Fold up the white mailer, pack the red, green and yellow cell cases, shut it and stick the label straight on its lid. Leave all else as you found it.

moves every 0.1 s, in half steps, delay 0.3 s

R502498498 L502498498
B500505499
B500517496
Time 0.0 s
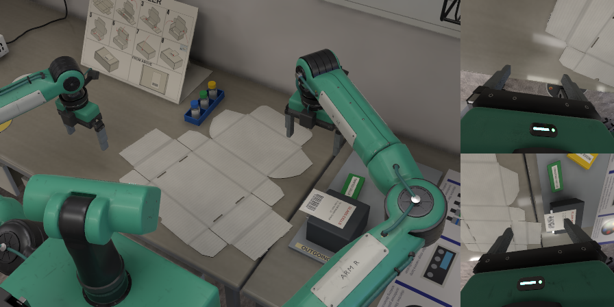C545 R538733494500600500583500444110e569691407 L392756530500600499584500445110e313715483

B500532492
R492498502 L492502502 B500545488
B500553487
B500554487
B500549488
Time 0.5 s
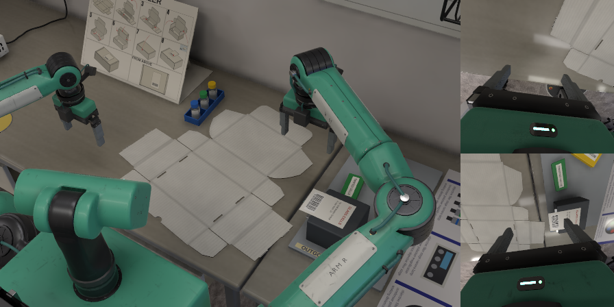C545 R533733497500600500582500443110e564691410 L388755535500600500583500444110e308714488

B500539490
B500524493
B500509497
hold
L503494495
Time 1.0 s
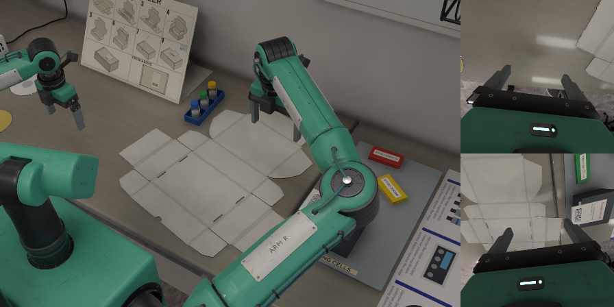C545 R516733507500600499580499439110e544691418 L373756552500600499580499440110e292714508

hold
hold
hold
hold
hold
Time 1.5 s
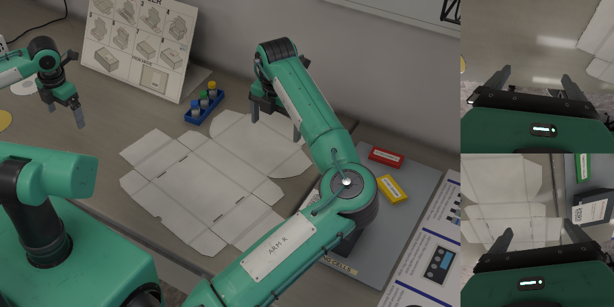C545 R516733507500600500579500439110e543691419 L373755552500600499580500440110e291714510

hold
hold
R489522457500504500491 L531486551527518492462
R480544416500508500481 L567470602554538485500
R481554398500508500500 L584454615566548484500
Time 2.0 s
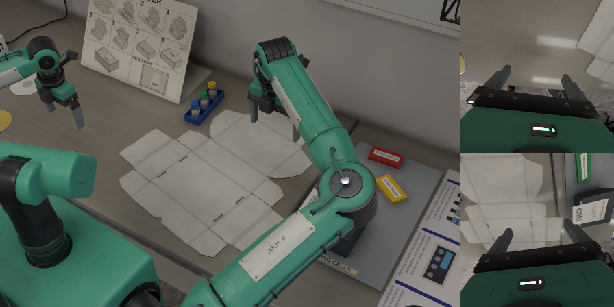C545 R516733507500600500579500439110e542691419 L373756552500600499580500440110e291714510

R479554398500508500491 L585442611570550485500
R475554401500510500500e535522431 L585430603572552491500e523474520
R473556401500510502490e531518432 L589416592575554496500
R475556399500510502500 L596404576578556500500
R478550406500508500500 L598400559579558506500
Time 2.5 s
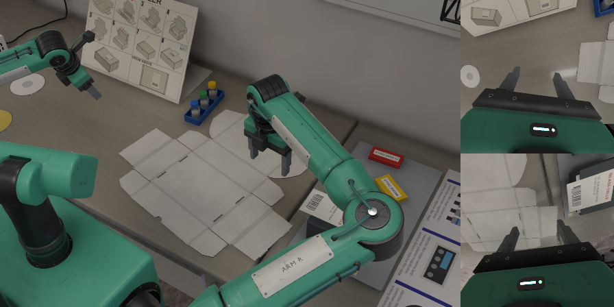C545 R511745486501600500575500434082e552696405 L390746578519588544556527421072e296711514

R488530441 L600392540584558509500
R495510477498502502500 L603388523586558512500
L602390501589558516500e528480517
L602392481592556519500
L599400457594554521500
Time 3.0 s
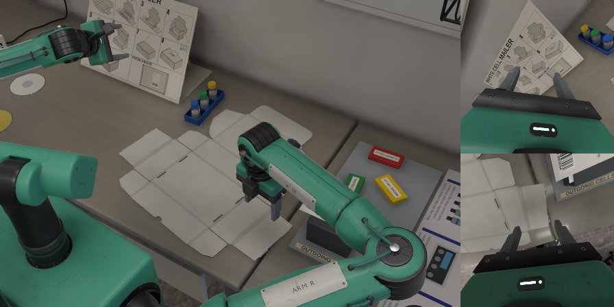C545 R506757465501600501571500429072e558701389 L416720595549544575514581443072e302705519

R500498498 L593412437597550523500
L586430423597548523500
L579446410597548523500
L569464400597546523500
L559480393597542523500
